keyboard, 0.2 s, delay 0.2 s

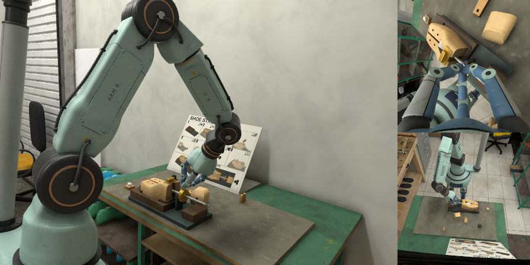R -23 345 876, -45 82 36, 62 57 -53, 0, tips 0 -9 146, 3 4 145, -10 3 147. Base. Camera 465, 1 20 98, 100 -5 0

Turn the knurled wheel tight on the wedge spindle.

> a1 s1 x1
